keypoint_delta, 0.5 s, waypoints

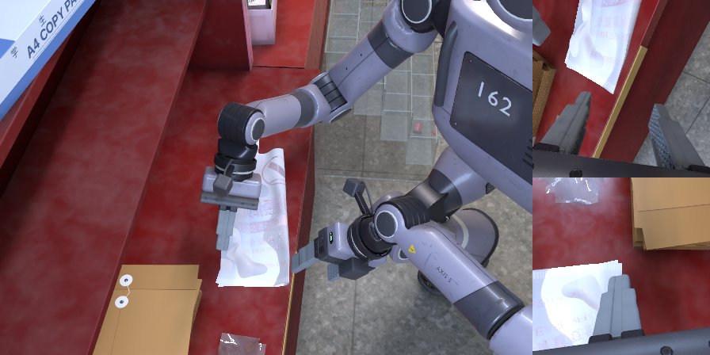R -137 898 611, -22 83 -52, -97 -22 6, 0. L 20 907 557, -58 80 15, 82 57 9, 63. Camera 968, -5 77 64, 100 7 0

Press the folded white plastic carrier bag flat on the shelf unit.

R507478605522514509453493516 L558464456526518504476483498
